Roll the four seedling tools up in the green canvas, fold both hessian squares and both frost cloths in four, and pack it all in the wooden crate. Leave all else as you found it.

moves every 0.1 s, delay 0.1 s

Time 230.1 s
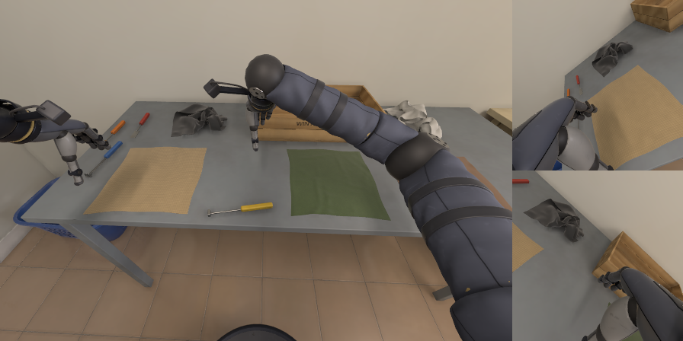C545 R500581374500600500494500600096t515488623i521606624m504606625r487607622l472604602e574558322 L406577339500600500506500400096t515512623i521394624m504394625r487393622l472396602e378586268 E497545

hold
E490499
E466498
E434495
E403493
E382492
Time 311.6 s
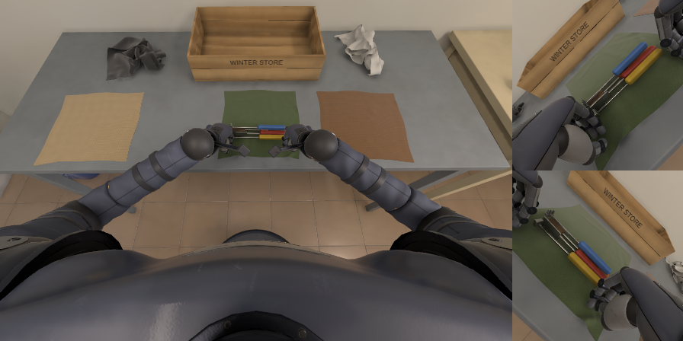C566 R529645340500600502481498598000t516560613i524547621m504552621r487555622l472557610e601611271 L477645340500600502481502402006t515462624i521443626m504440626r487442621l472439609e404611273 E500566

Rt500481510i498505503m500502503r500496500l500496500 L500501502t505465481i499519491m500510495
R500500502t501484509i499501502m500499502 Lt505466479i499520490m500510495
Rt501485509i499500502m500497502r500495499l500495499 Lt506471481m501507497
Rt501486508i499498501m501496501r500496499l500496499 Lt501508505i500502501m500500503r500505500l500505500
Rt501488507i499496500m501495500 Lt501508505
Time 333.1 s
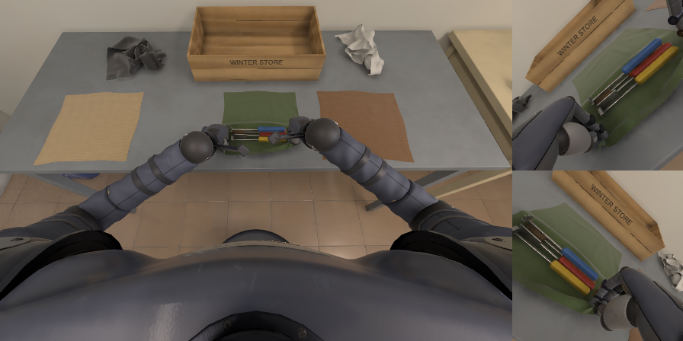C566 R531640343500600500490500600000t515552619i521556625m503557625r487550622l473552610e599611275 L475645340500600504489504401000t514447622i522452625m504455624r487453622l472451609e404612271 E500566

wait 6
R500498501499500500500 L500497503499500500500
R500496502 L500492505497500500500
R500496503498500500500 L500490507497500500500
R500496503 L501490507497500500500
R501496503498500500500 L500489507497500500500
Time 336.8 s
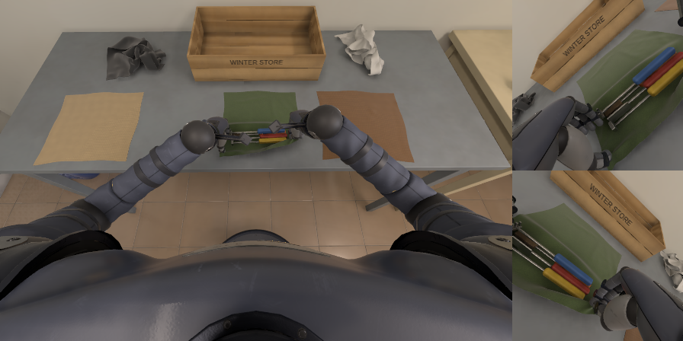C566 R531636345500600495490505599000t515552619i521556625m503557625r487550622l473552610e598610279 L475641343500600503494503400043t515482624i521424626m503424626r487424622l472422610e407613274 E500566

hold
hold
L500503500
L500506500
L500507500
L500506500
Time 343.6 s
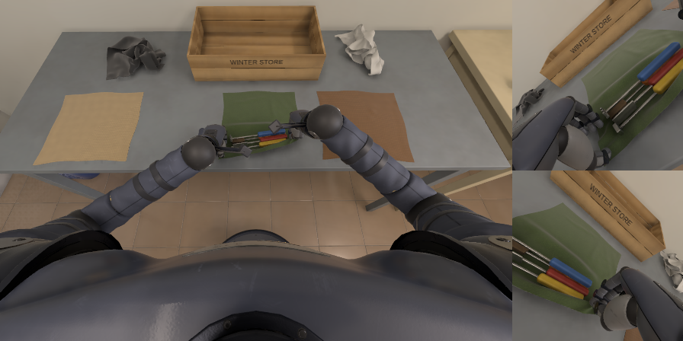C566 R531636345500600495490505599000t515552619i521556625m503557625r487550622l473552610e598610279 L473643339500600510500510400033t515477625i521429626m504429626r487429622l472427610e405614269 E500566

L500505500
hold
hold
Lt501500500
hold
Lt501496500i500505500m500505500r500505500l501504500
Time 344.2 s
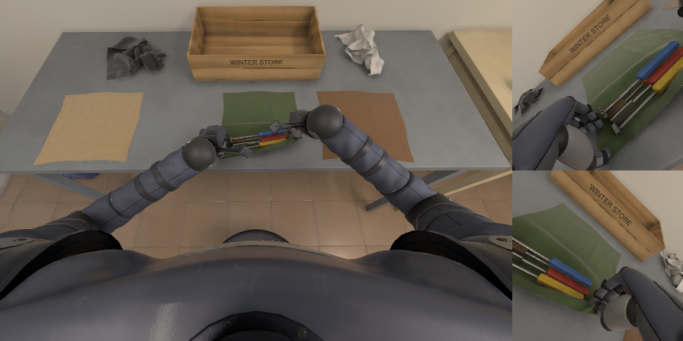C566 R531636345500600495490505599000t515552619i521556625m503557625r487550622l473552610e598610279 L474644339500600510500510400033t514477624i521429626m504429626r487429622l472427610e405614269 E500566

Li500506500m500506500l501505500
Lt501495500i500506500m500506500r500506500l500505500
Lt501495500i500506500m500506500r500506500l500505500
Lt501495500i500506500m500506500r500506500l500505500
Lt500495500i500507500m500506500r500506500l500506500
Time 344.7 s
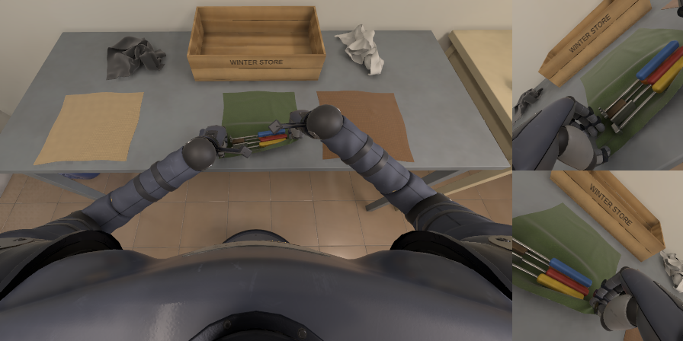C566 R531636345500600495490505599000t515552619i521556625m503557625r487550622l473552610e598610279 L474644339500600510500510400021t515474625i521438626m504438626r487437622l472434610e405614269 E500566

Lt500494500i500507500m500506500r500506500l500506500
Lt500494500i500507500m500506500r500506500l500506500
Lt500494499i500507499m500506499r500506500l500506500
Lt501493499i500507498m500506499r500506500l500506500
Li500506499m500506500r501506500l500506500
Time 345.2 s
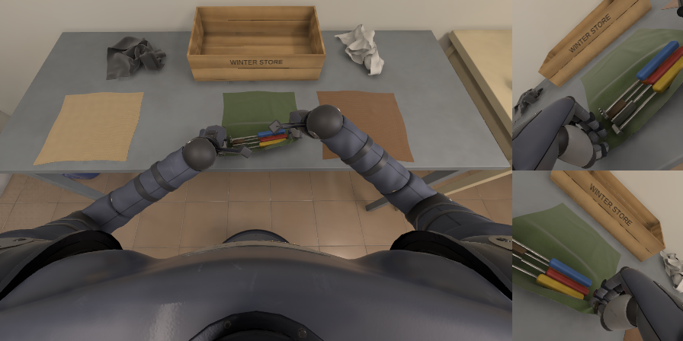C566 R531636345500600495490505599000t515552619i521556625m503557625r487550622l473552610e598610279 L474644339500600510500510400002t515466624i521450625m504448625r487448622l472444610e405614268 E500566

Lt500496500m500505500r501505500l500506499
Lt500496501
Lt500495500l501503500
Lt500494500
Lt500492500
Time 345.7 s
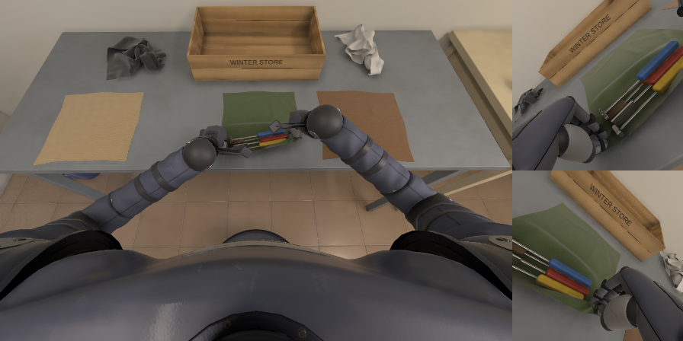C566 R531636345500600495490505599000t515552619i521556625m503557625r487550622l473552610e598610279 L474644339500600510500510400000t515463625i521452625m504453625r488453622l472451609e405614268 E500566

Lt500492499
Lt501491499i499500500
Lt502480492i498508497m501505498
Lt505464482i497519491m501509495
Lt507454472i497527486m501513492
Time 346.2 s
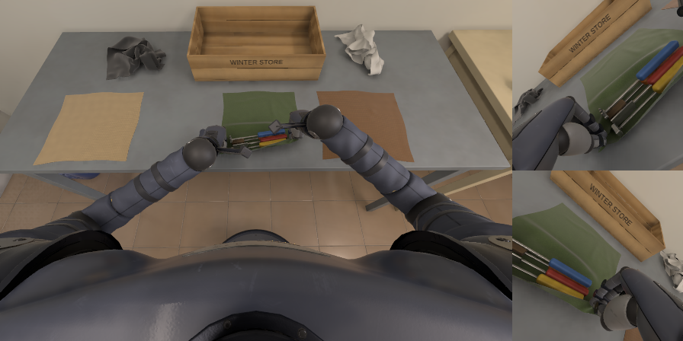C566 R531636345500600495490505599000t515552619i521556625m503557625r487550622l473552610e598610279 L474644339500600510500510400000t514455624i521449626m504454625r488453622l473451609e405614268 E500566

hold
Lt507460475
Li496525486
hold
hold
hold
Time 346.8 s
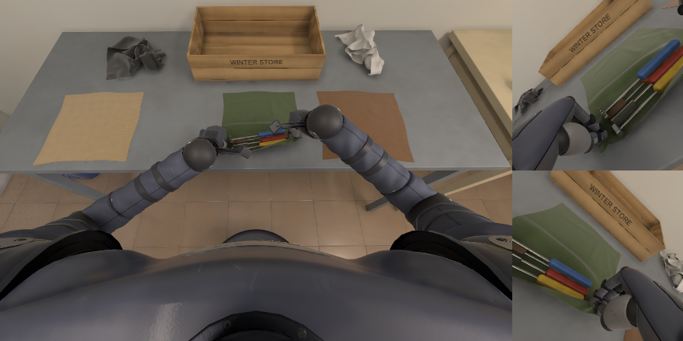C566 R531636345500600495490505599000t515552619i521556625m503557625r487550622l473552610e598610279 L474644339500599510500510401000t514451623i522450625m504454625r488453622l473451609e405614268 E500566

L500494499501502500500t507462476i496525487m501511494
L500487499502503500500t505471484i497519490m501507495r499499500l500498500
L501486499503503500500t502494496i498505497m500496499r499494500l498492501
L502489498503504501500t501506500i499500499m500495500r500495500l499493500
L502491497503504501500t499513501i500495499m498490501r500492500l500493500
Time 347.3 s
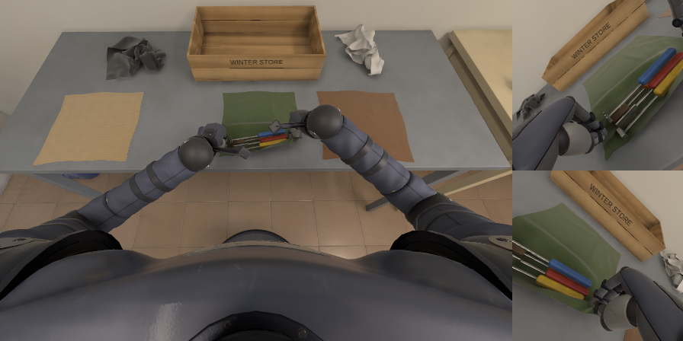C566 R531636345500600495490505599000t515552619i521556625m503557625r487550622l473552610e598610279 L474639339500599514494514401000t515452623i522446626m505451624r487448622l472445610e403613268 E500566

L502493497503504501500t500510502i499499499m499493501r500496500l501497499
L503495497504504501500t500513502i500495500m499489502r500493500l500494500
L504495497504504501500t500506501i499497500m499495501r500496500
L504496496504505501500t500507500i500494500m500493500r500493500l500493500
L505496496505505501500t500503500i500497500m500497500r500497500l500497500
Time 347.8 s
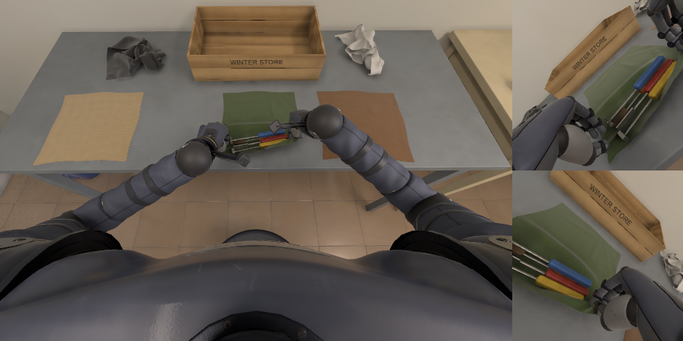C566 R531636345500600495490505599000t515552619i521556625m503557625r487550622l473552610e598610279 L475636337500598520487520403010t515465625i521441626m504440626r487440622l472438610e402612268 E500566

L506497496505505500500t500507500i500493500m500494500r500493500l500493500e495497498
L505498496504505501500t500504500i500497500m500497500r500497500l500497500
L506499495505505501500t500509500i500492500m500492500r500492500l501492500
L506499495505505501500
L504500496
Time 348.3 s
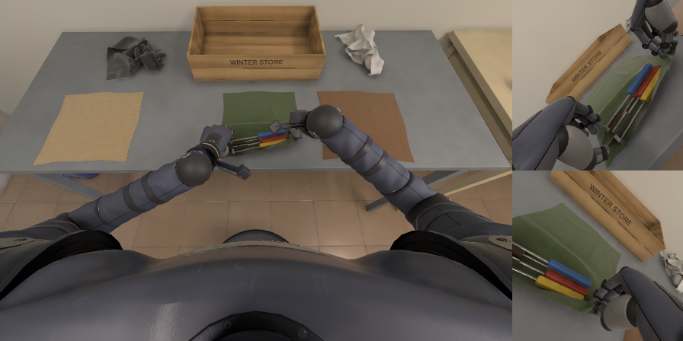C566 R531636345500600495490505599000t515552619i521556625m503557625r487550622l473552610e598610279 L479635335500595530476529407031t515476624i521430626m504430625r487430622l473428610e400611266 E500566

L501500499501501500500
hold
hold
hold
hold
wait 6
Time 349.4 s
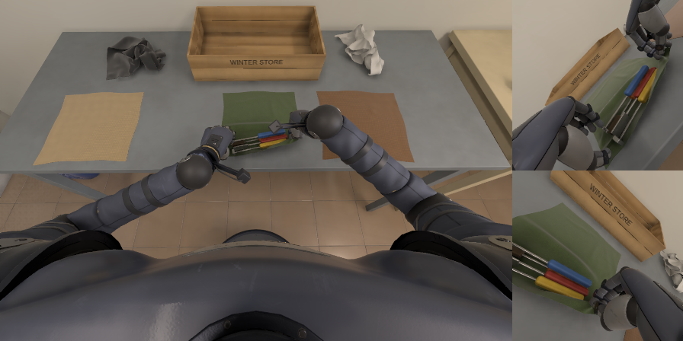C566 R531636345500600495490505599000t515552619i521556625m503557625r487550622l473552610e598610279 L479635335500595531475530408034t515478624i521429626m504429625r487428622l473427610e399611265 E500566

hold
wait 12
L503500500502499500500t500503500i500497500m500497500r500497500l500497500
L506501500504498499500i500496500m500496500r500496500l500496500
L509502501505497499500t500506500i500494500m500494500r500494500l500494500
L509503502506496499500t500503500i500497500m500497500r500497500l500497500
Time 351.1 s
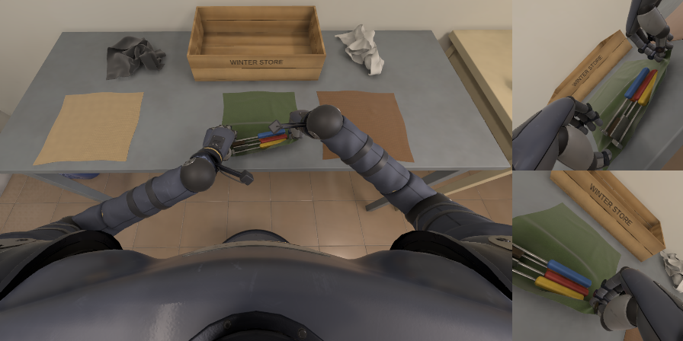C566 R531636345500600495490505599000t515552619i521556625m503557625r487550622l473552610e598610279 L481635335501594535478534409040t515480624i521426626m504426625r487425622l473423610e401613265 E500566

L507505502505497499500t500505500i500496500m500496500r500496500l500496500
L505506502503498499500
R500500500 L503508503
L500510504
L499508505
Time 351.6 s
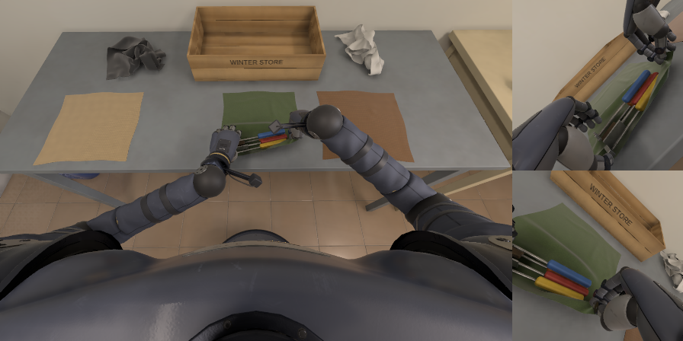C566 R531636345500600495490505599000t515552619i521556625m503557625r487550622l473552610e598610279 L484639337500592540482540410050t515486624i521421626m504421626r487420622l473418610e406616262 E500566

L499504507
L499501510
L498500511
L498499512e499497509
L498500513e499496510
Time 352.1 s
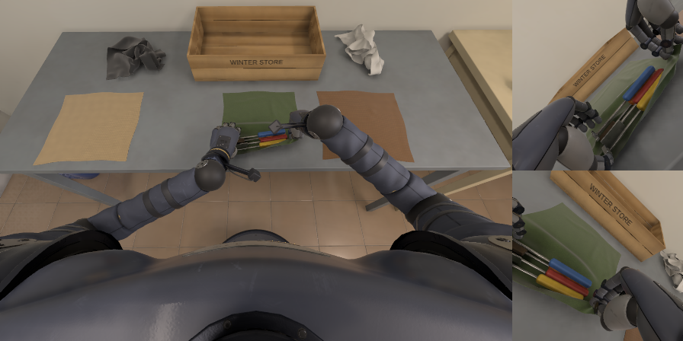C566 R531636345500600495490505599000t515552619i521556625m503557625r487550622l473552610e598610279 L483640343500592540482540410050t515486624i521421626m504421626r487420622l473418610e406615265 E500566

L498500513
L498499513
L499500512
L499500512
L499500512
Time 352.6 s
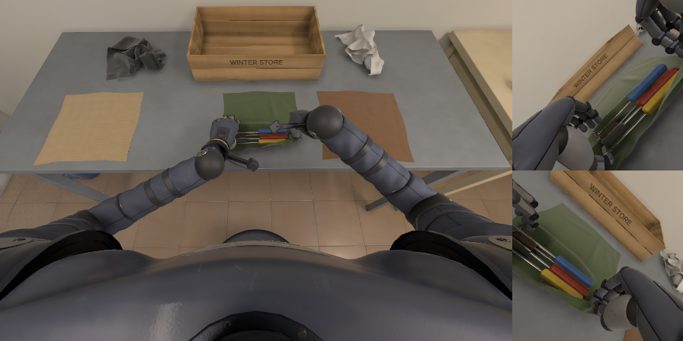C566 R531636345500600495490505599000t515552619i521556625m503557625r487550622l473552610e598610279 L482640350500592540482540410050t515486624i521421626m504421626r487420622l473418610e406614269 E500566

L500500512
L500499511
L500499509
L500500507
L500501505
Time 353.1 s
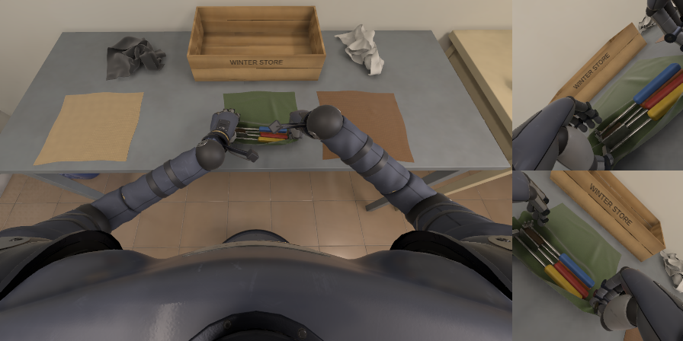C566 R531636345500600495490505599000t515552619i521556625m503557625r487550622l473552610e598610279 L482640355500592540482540410050t515486624i521421626m504421626r487420622l473418610e407614272 E500566

L500500503
hold
hold
hold
hold
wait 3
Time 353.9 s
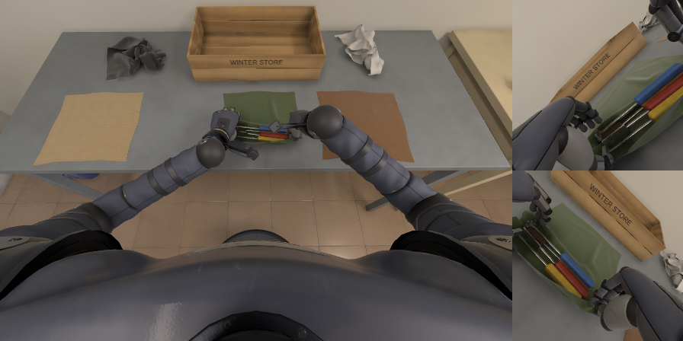C566 R531636345500600495490505599000t515552619i521556625m503557625r487550622l473552610e598610279 L482640356500592540482540410050t515486624i521421626m504421626r487420622l473418610e408614273 E500566

hold
hold
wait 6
L500494499
L500488499499500500500
L500485498496500500500
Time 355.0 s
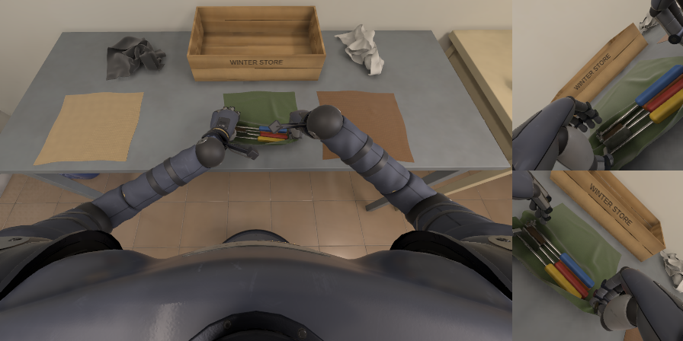C566 R531636345500600495490505599000t515552619i521556625m503557625r487550622l473552610e598610279 L482638356500592540482539410050t515486624i521421626m504421626r487420622l473418610e408614274 E500566

L499485496493500500500t500497500i500501500m500501500r500504500l500502500e497493512
L494489492489499500500t500498500r500501500l500501500e495491511
L488493489486498500500r500502500l500502500e493492508
L485496487486498500500t501492499i499504499m500502499e491492505
L484497488486498500500t500498500i500503500m500503500r500502500
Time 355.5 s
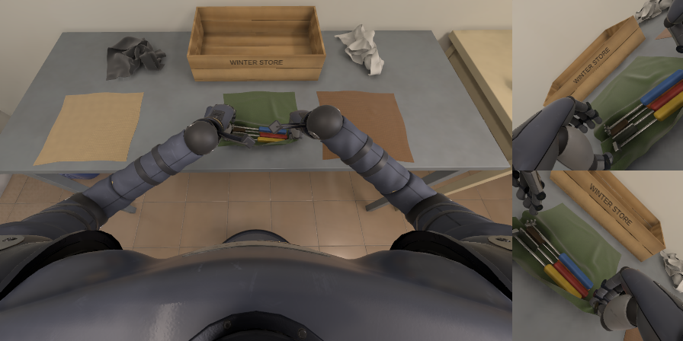C566 R531636345500600495490505599000t515552619i521556625m503557625r487550622l473552610e598610279 L478633351500597522484522404047t515484624i521422626m504422625r487423622l473420610e406610278 E500566

L486499490488499500500t501491499i500505500m500503500l500502500
L490499493492499500500t500502500i500500501
L495499496496499500500i500499500
hold
L500500500
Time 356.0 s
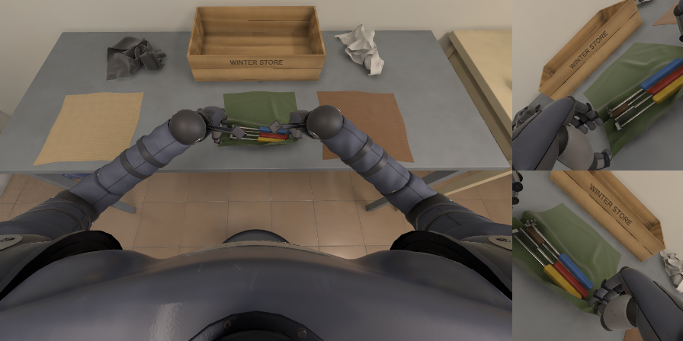C566 R531636345500600495490505599000t515552619i521556625m503557625r487550622l473552610e598610279 L473633346500600507486507401042t515481624i521425625m504425625r487424622l473422610e402607279 E500566

hold
L500502500t500502500i500498500m500498500r500498500l500498500
L501508502499497500500
L502514503497494499500t500503500i500498500m500497500r500498500l500497500
L503516503497493499500
L502515502498494500500
